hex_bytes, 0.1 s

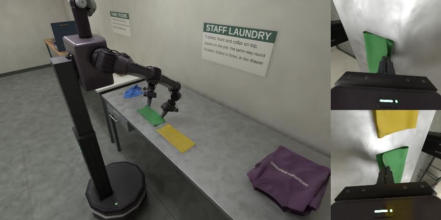R -56 852 1247, -53 85 -1, -72 -45 -53, 2. L -178 853 1426, -17 85 -50, 72 45 53, 2. Base. Camera 1693, -2 54 84, 100 4 0

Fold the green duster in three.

7FF806803800800800CCF7FC7F7800800800800CD1800800800
